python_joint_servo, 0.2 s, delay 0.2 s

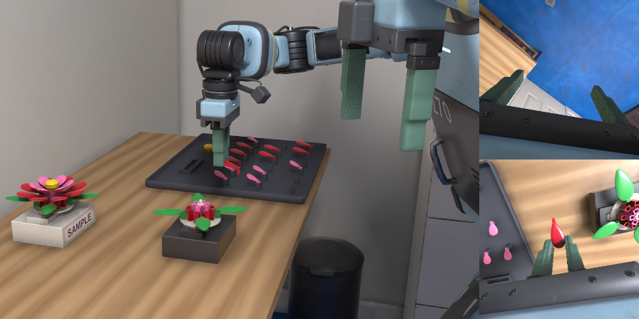R joints 96 41 -73 108 79 -98 79, 475 -189 121, -1 1 -100, 27 96 1, 20. L joints 131 76 -72 130 -64 113 -107, 321 345 331, 1 0 -100, -25 97 0, 110. Torso joints 432. Base. Camera 475 902 470, -3 -95 -31, -100 3 2
right.servo_j([1.672, 0.722, -1.282, 1.880, 1.381, -1.709, 1.386])
right.gripper.move(0.020)
left.servo_j([2.283, 1.335, -1.256, 2.261, -1.116, 1.974, -1.861])
left.gripper.move(0.110)
torso.move(0.432)
base.move(0.000, 0.000, 0.000)

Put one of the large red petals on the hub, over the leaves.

right.servo_j([1.744, 0.410, -1.314, 1.526, 1.333, -1.706, 1.346])
right.gripper.move(0.017)
left.servo_j([2.283, 1.336, -1.256, 2.262, -1.115, 1.973, -1.860])
